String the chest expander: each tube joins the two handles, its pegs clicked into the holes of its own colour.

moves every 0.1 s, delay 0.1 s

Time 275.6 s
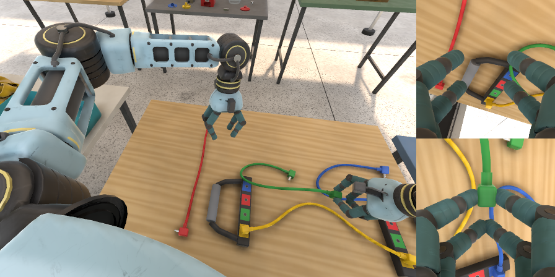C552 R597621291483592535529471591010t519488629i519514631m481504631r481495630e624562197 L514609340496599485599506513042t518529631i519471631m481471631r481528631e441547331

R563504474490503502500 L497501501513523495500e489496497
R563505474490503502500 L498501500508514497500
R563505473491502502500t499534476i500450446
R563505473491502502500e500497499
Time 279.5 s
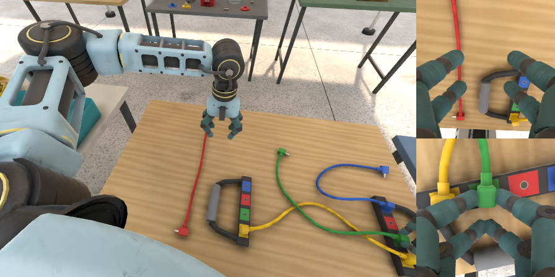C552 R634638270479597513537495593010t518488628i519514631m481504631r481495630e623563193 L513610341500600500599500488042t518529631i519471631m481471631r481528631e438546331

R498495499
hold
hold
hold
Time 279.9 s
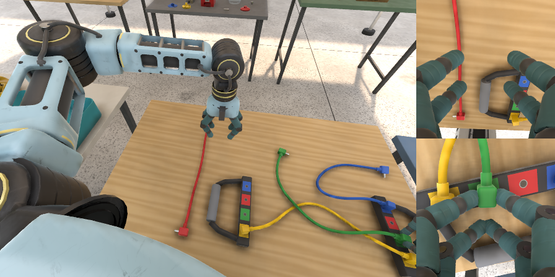C552 R635637270480597514537495593010t518488628i519515631m481504631r481495630e623562192 L513610341500600500599500488042t518529631i519471631m481471631r481528631e438546331

hold
hold
R499497499
hold
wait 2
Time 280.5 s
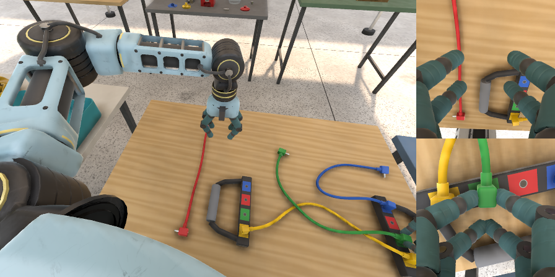C552 R635637270480597513537495593010t518488628i519515631m481504631r481495630e623562192 L513610341500600500599500488042t518529631i519471631m481471631r481528631e438546331

R499502499t500528483i500456465m500459461r500539464 L510502500500502500500
R499504499t500510495i500482492m500483490r500516491 L522505501500504500500
R499505499t500499500i500501500m500501500r500499500 L541508503500507500500
Rt500497500i500503500m500503500r500497500 L555511505500508499500
R500498499t500496500i500504500m500505500r500496500 L565513505500509499500
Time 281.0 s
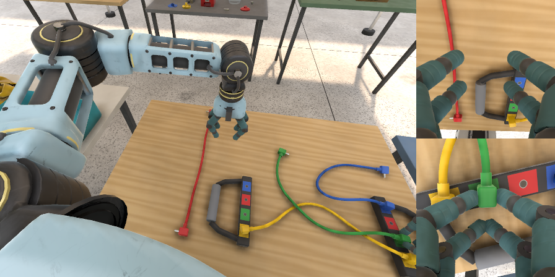C552 R635638270480597514537495593013t518487629i519516631m481505631r481494630e624563193 L520611342499600500599501484042t518529631i519471631m481471631r481528631e445547332

R501492498t500492501i500505499m500513499r500488500 L569513505501510499500
R502484497t500491502i500503500m500513500 L570513505501510499500
R503478496t500496502i500501500r500491501 L570513505501511499500
R503479496t500501501 L570514506501510499500
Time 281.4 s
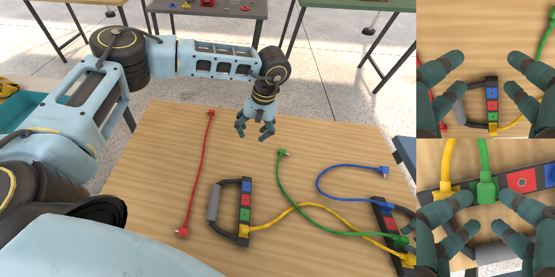C552 R635637270480597514537494593026t518479630i519521631m481516631r481484630e623562192 L541615344499600499597501474042t518529631i519471631m481471631r481528631e466550332

R502485498 L568514505501510499500
R500492499 L558511505501509498500
Rr500499500 L545509503501507498500
L527505501
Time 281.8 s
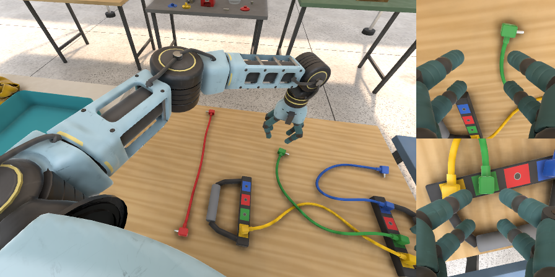C552 R636631269480597514537494593025t518480631i519521631m481521631r481480631e623561190 L565620346499600499593501462042t518529631i519471631m481471631r481528631e496556319

L512502500
hold
hold
hold
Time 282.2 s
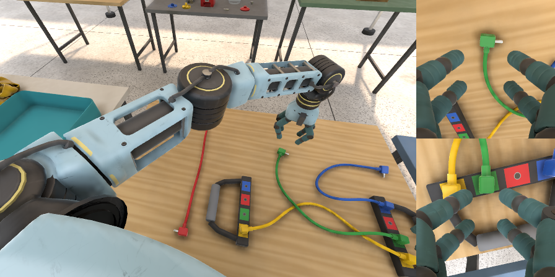C552 R636631269480597514537495593025t518480631i519521631m481521631r481480631e623561191 L570621347500600500592500460042t518529631i519471631m481471631r481528631e500557315

hold
hold
hold
R499500499 L497498499
hold
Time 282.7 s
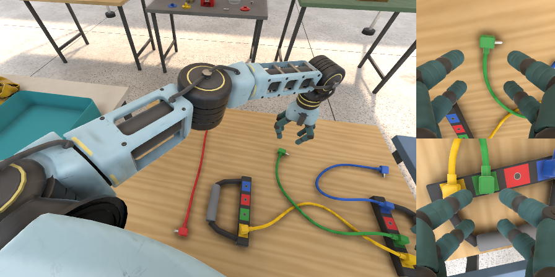C552 R636631269480597514537495593025t518480631i519521631m481521631r481480631e623561191 L571621347500600500592500460042t518529631i519471631m481471631r481528631e500557315

L497499499
hold
hold
L496505493500502500500
R498499500 L493511487500503500500
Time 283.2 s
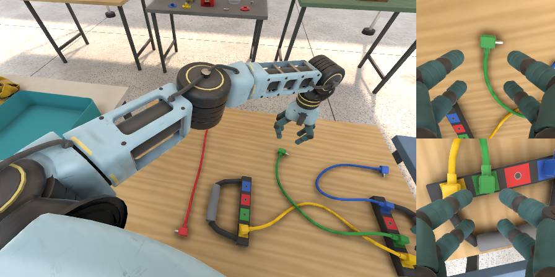C552 R636631269480597514537495593025t518480631i519521631m481521631r481480631e623561191 L570621347500600500592500460042t518529631i519471631m481471631r481528631e500557316

L491521481500505500500
L490528479500505500500
L491533482500504500500
L494534488500503500500
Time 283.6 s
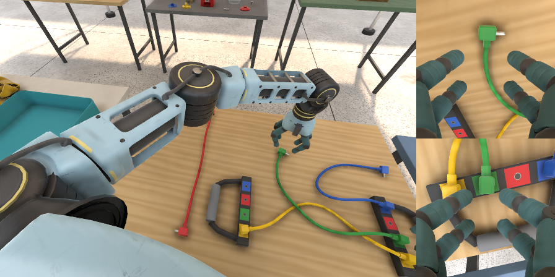C552 R636631269480597514537495593025t518480631i519521631m481521631r481480631e623561191 L568628341500600500590500456042t518529631i519471631m481471631r481528631e496559319

L496529494
L498522497
L498513499
L498506499
